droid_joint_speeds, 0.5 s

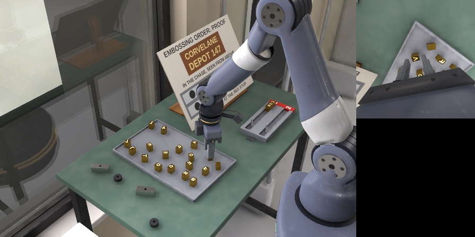R joints 23 38 104 0 38 -49, 413 -147 42, 0 0 -100, -44 90 0, 32. Torso joints 551. Base. Camera 212 780 874, 25 -76 -60, -95 -30 -2

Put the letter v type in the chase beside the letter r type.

[0.01, 0.05, 0.01, 0.02, -0.07, -0.02, 0.85, 0.000, 0.000, 0.000, 0.000]
